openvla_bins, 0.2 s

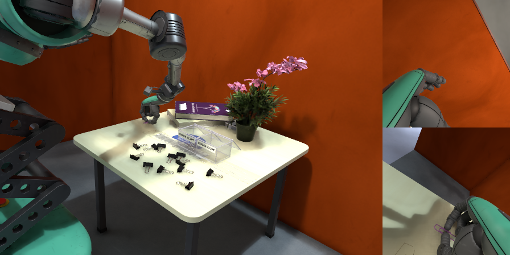R -170 -16 1252, -16 91 38, -68 -38 63, 0, tips 18 35 105, 19 55 108, 6 44 66, -10 41 59, -21 41 53. L -431 -369 1225, 95 2 -30, -27 49 -83, 96, tips 15 12 123, 21 -106 124, 4 -106 125, -13 -107 122, -28 -104 102. Camera 903, 7 -92 -38

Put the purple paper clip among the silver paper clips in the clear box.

139 122 114 151 143 125 0 128 128 128 128 128 128 128 128 128 128 129 128 128 128 128 128 128 128 128 128 128 255 128 128 128 128 128 128 128 128 128 128 128 128 128 128 128
